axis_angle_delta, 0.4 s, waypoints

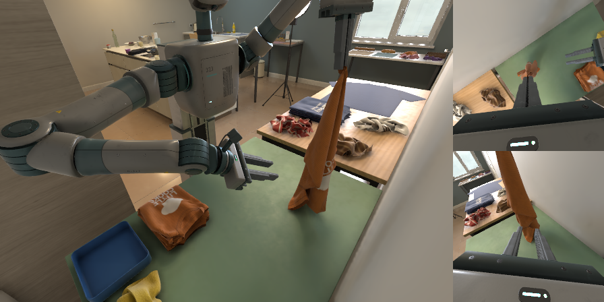R 528 -193 292, 31 81 -50, 79 -51 -34, 34. L 575 40 554, 19 -8 -98, -41 -91 -1, 3. Base. Camera 778 -614 699, -59 57 -57, 71 70 -4

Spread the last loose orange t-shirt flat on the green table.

right position: 0.4 0.8 -0.3; rotation: -0.10 -0.88 -0.47 5.8
left position: 1.2 0.1 0.1; rotation: -0.01 0.01 1.00 18.3; gripper: 0.0
base: 0.0 0.0 0.0
